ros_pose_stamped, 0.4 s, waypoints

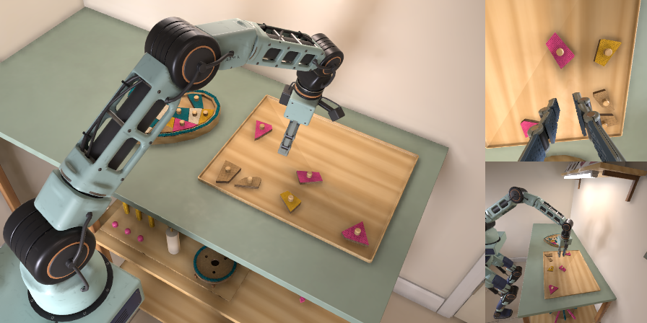R 597 -162 101, -3 15 -99, -98 -19 0, 27. Base. Camera -189 -450 974, 58 30 -75, 50 -87 4
pose: {position: {x: 0.5972, y: -0.1619, z: 0.1013}, orientation: {x: -0.769, y: 0.634, z: 0.061, w: 0.048}}
gripper: {position: 0.0266}
base: {forward: 0.0000, left: 0.0000, turn_left: 0.000}

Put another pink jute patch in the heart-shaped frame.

pose: {position: {x: 0.5992, y: -0.2295, z: 0.0798}, orientation: {x: -0.804, y: 0.589, z: 0.071, w: 0.048}}
base: {forward: 0.0000, left: -0.0002, turn_left: 0.000}
